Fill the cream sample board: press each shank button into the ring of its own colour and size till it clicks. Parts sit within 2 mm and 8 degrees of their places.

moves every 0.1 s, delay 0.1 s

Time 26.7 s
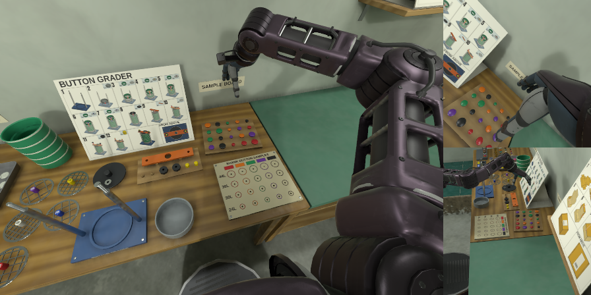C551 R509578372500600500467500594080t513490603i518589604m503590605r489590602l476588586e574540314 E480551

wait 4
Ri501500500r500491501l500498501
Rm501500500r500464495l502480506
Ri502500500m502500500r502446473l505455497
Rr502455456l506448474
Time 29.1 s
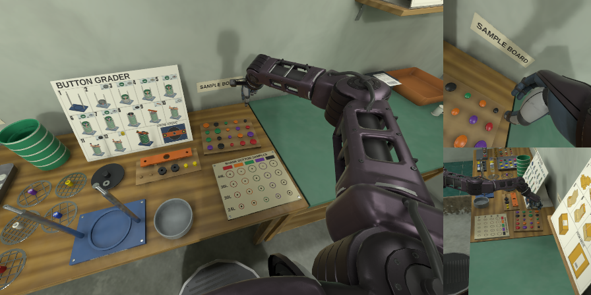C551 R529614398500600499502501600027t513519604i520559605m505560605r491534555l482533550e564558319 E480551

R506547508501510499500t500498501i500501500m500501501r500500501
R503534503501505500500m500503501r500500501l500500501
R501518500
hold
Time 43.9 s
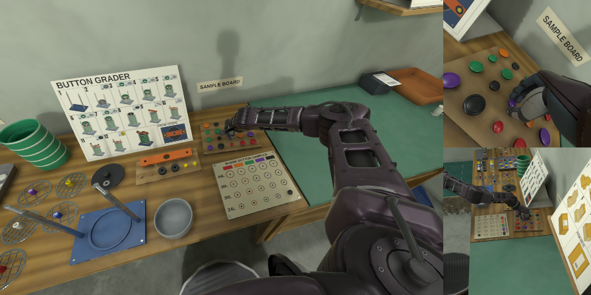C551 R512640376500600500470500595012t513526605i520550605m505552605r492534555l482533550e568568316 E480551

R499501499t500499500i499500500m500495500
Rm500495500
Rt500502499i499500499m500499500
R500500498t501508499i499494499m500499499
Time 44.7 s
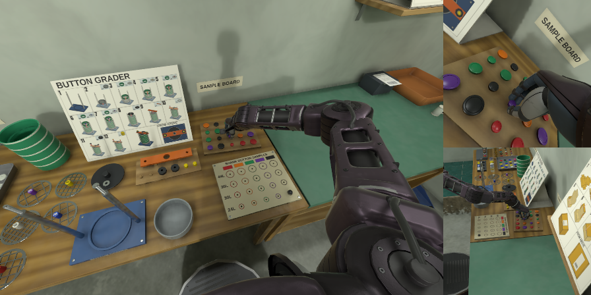C551 R512637375500600500470500595008t512527604i520548606m506548605r492534553l482533548e570566316 E480551

R517486470500494500500
R525490457500491500500t502509497i499494498m500498499r500500498l500500498e542487478
R530494448500489500500
R530497446500489500500
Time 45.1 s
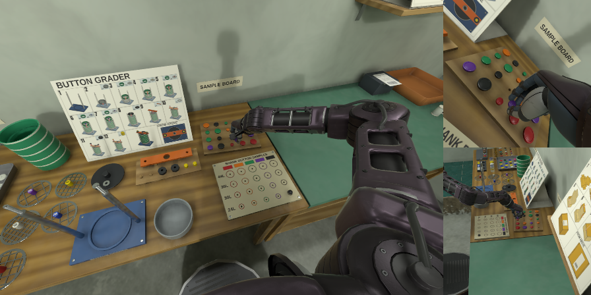C551 R519633364500600501462499592008t512527605i520547606m505548605r492533551l482533546e579563311 E480551

R530500446499488500500t502509498m500497499r500501498l500501498
R530501446499488499500
R531501446499488499500
R530500446499489500500
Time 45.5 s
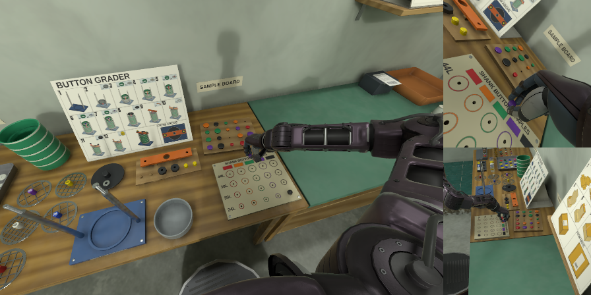C551 R531633343500600501448499585008t512527605i521547606m505548605r492534549l482534544e596560297 E480551

R530500446499488500500r499501499
R530501446500488500500
R530505447500488500500
R529510450499489500500
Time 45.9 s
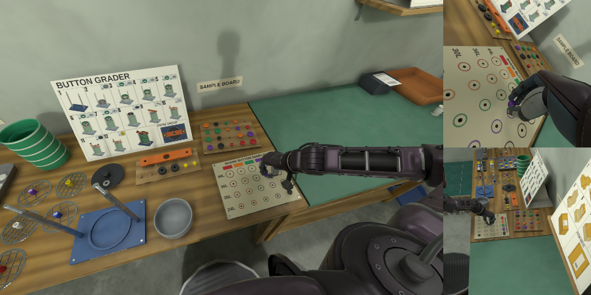C551 R543633323500600501435499576008t512527605i521547606m505548605r491535548l482534544e608557279 E480551

R521512462499492500500
R512511478499495500500
R504507491
hold
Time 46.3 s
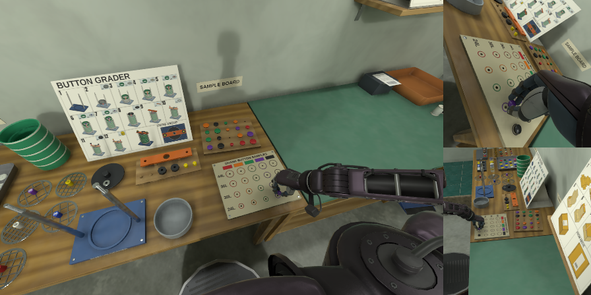C551 R550637310500600500428500570008t512527605i521547606m505548605r491535548l482534544e613553267 E480551

hold
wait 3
R498500500
R498501501
hold
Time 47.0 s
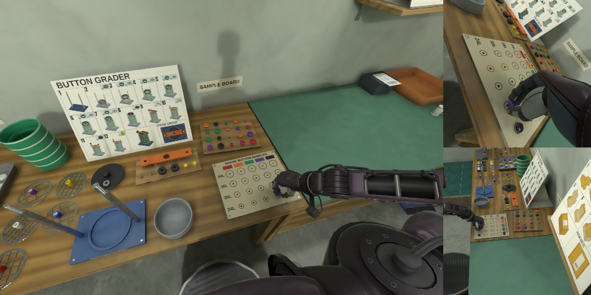C551 R550637310500600500428500569008t512527605i521547606m505548605r491535548l482534544e613553267 E480551

hold
hold
R498501501
R498502501
R499504501
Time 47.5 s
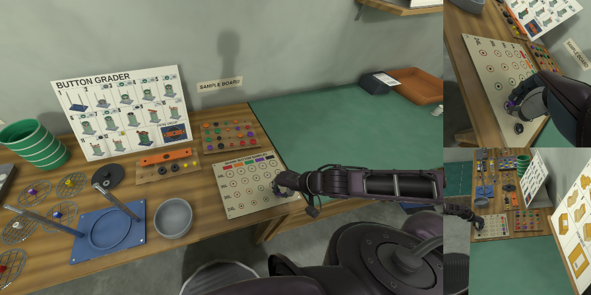C551 R550638310500600500428500569008t512527605i521547606m505548605r491535548l482534544e613553267 E480551

R499505500
R499506500
R499505500
R499503500
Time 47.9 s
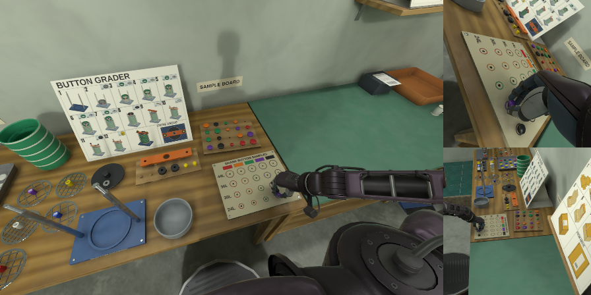C551 R550639310500600500428500569008t512527605i521547606m505548605r491535548l482534544e612554269 E480551

hold
hold
Rt502507498i499496499m500498499
Rt501502500i500499500m500499500
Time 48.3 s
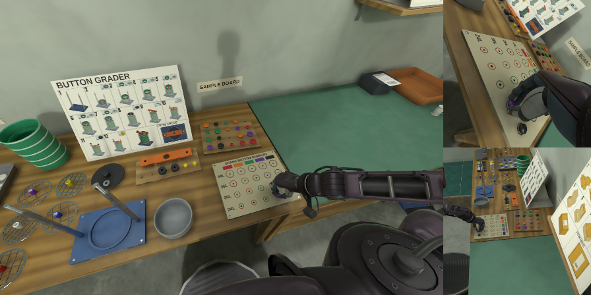C551 R550640310500600500428500569008t512527605i521547606m505547605r491535548l482534544e612554269 E480551

Rt500499500i500501500m500501500
Rt500497500i500503500m500503500
Rt500495500i500505500m500506500
Rt500493499i499511499m500509500r500499503l500499503
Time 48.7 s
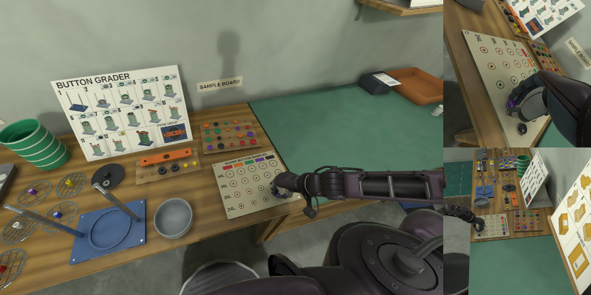C551 R550640310500600500428500569013t512524605i521550606m505550605r491535548l482534544e612554269 E480551

Rt501496499i499508499r500499504
Rt501499499r500499503
R499499500t501501500i500501500r500500502
R499495500r500500502l500500501
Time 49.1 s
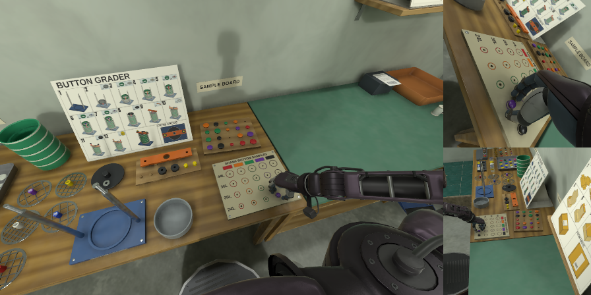C551 R550640310500600500428500569024t513520604i520558605m505557605r491534552l482533547e612554269 E480551

R498490500l500500501
R494491505t500501500r500500502l500500501
R490495510r500500502l501500501
R490500510l501500501
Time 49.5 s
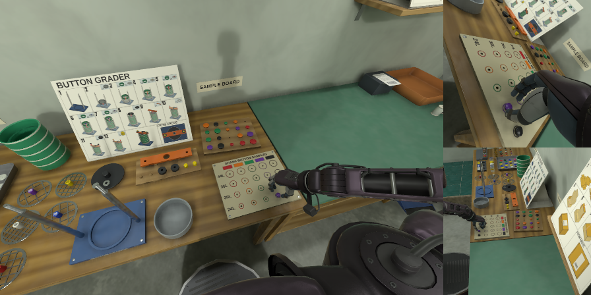C551 R549637312500600500428500570023t513521604i520558605m505557605r491534554l482533548e612554270 E480551

R493504506l501500501
R498510504l500500501
R500514503l500500501
R501514502
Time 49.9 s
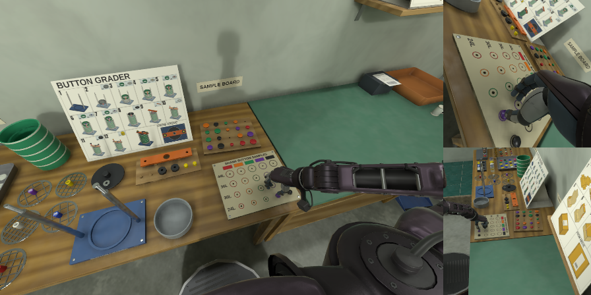C551 R547638314500600500428500569025t513519604i520558605m505557605r491534555l482533549e611555273 E480551

R502512502
R502501502t502503501
R501491502
R500489501t502502502
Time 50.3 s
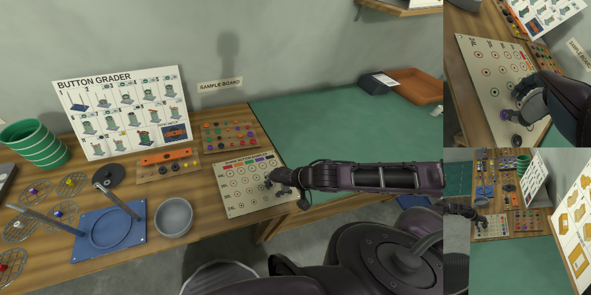C551 R547638314501600499428502569023t512521604i520558605m505557605r491534555l482533550e611555273 E480551

Rt501500500
Rt500499500
hold
hold
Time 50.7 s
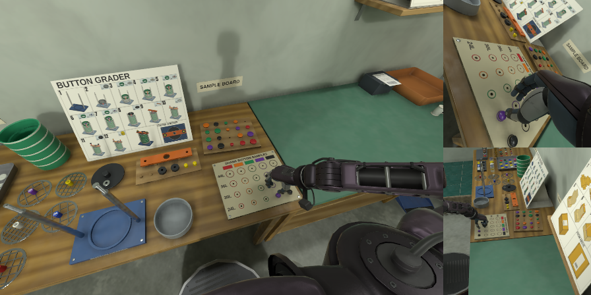C551 R547636314500600500428500569023t513522605i520558605m505557605r491534555l482533550e612554271 E480551

R495497510500503500500
R489494521500506500500
R482493534500509500500
R478495543500511500500
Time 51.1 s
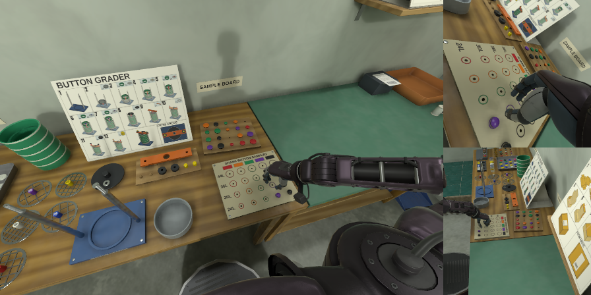C551 R545634319500600500432500573023t513521605i520558605m505557605r491534555l482533550e611555273 E480551

R476497549501513500500e479509542
R476498550501513500500
R476498550501513499500
R476500548500513499500
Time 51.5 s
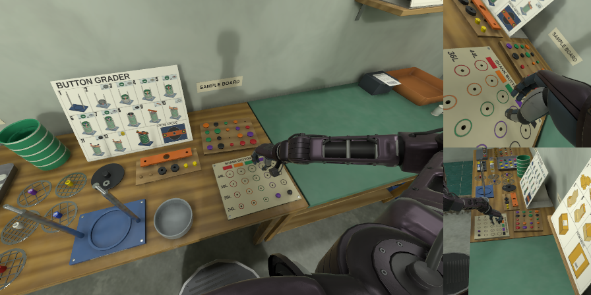C551 R535633340500600500447500585023t513521605i520558605m505557605r491534555l482533550e601559292 E480551

R476499548500513500500
R476500548500513500500
R476499549501513500500
R476499548501513500500e462504530
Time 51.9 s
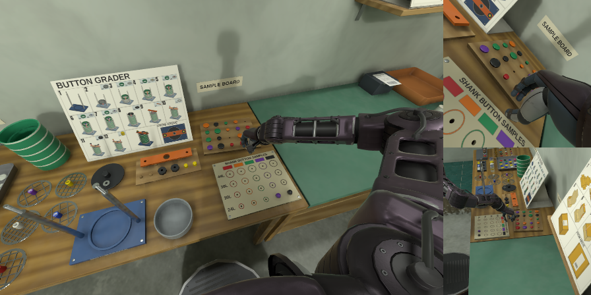C551 R527633357500600499460501592023t513521605i520558605m505557605r491534555l482533550e591561302 E480551

R477499548501513500500e460502528
R476499548501513500500
R476500549501513499500
R477501548501513499500
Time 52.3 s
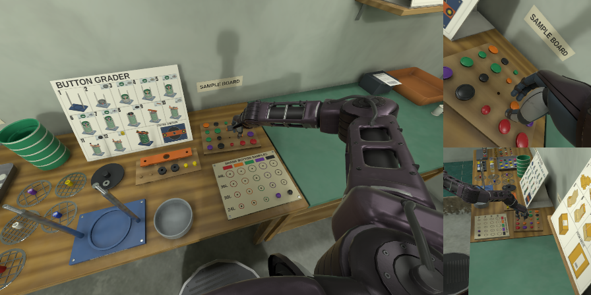C551 R518633376500600500477500597023t513521605i520558605m505557605r491534555l482533550e575562314 E480551

R477502549501513500500
R478504546501512500500
R483507534501509500500
R490508520501506499500
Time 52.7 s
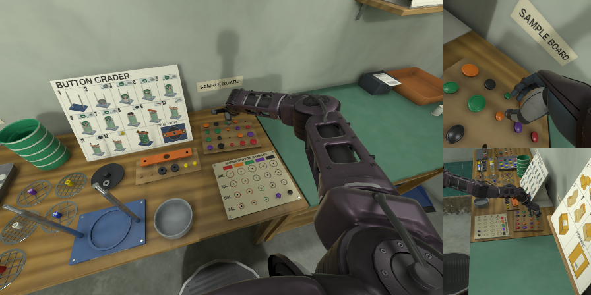C551 R509635396500600499495501600023t513521605i520558605m505557605r491534555l482533550e549568321 E480551

R497506508
hold
hold
hold
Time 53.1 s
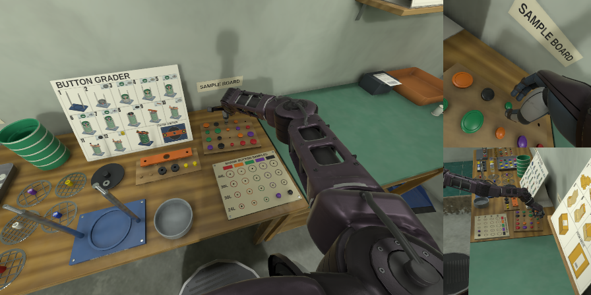C551 R508636398500600500497500600023t513521605i520558605m505557605r491534555l482533550e544570321 E480551

hold
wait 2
R500498498
hold
hold
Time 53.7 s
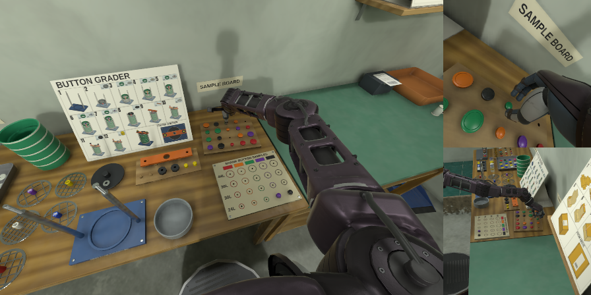C551 R508636398500600500497500600023t513521605i520558605m505557605r491534555l482533550e545570321 E480551

hold
R500507499t500505500i500495500m500495500
R500513498
R500512498t500505500i500495500
Rt500505500i500495500m500495500
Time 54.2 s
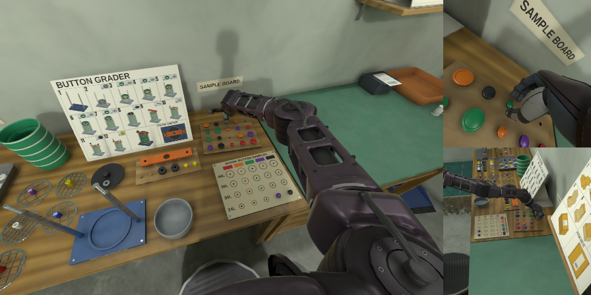C551 R508639398500600500497500600015t513525605i520554605m505553605r491534555l482533550e544572321 E480551

Rt500505500i500495500m500495500
Rt500505500i500495500m500495500
Rt500501500i500494500m500495500
Rt500505498i499498499m500499499
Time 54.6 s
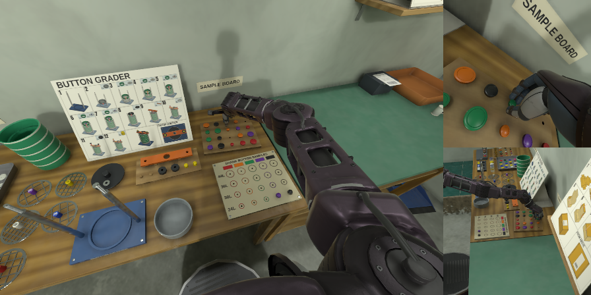C551 R508640398500600500497500600010t513527605i521550606m505549605r491534555l482533550e544572321 E480551

Rt500510497i499497498m500498498r500500498l500500499
R499498499l501500498e500496500
R500492499t501511497i499497499m500497499r500500497e503492502
R501486496500499500500i499496499m500496499l501500498
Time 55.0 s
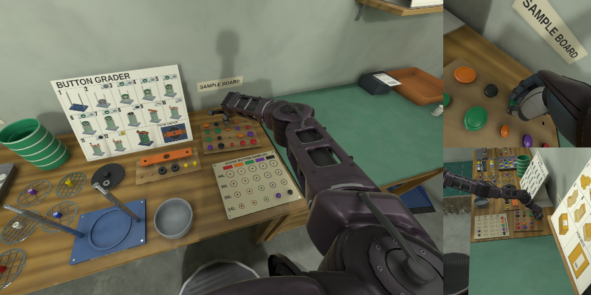C551 R508640398500600500497500600008t513528605i520549605m505549605r491534554l482533549e544572321 E480551

R503484489500497500500
R507484476500493500500t501508498i499494498m500495498r500500498l500500498
R513488461500489500500
R518492449500486500500
